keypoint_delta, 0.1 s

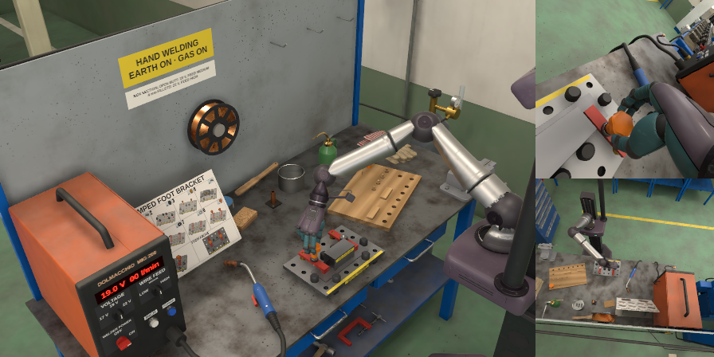R 100 1220 1369, 1 100 0, -47 1 -88, 34, tips 15 23 124, 24 71 126, 7 72 125, -10 40 59, -21 40 54. Base. Camera 1332, -3 57 82, 100 5 0

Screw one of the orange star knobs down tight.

R500501501509500469491499528t503534487i497481495m499483494r500501499l500501498 B500500500
